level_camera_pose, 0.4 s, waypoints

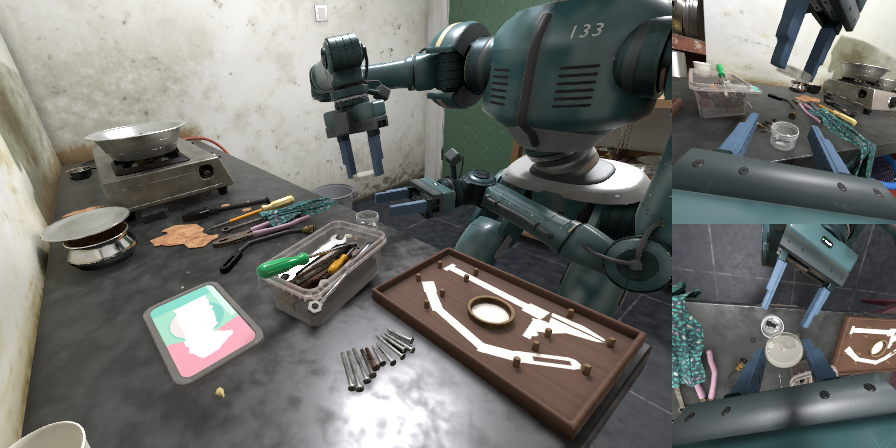R 37 201 640, 12 98 -15, 80 -19 -57, 51. L 81 278 648, -97 -1 -24, -24 3 97, 70. Base. Camera 330, -4 44 90, 100 9 0
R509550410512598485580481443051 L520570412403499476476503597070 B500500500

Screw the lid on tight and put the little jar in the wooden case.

R509561411501600500594500465030 L513574411404500473473500596070
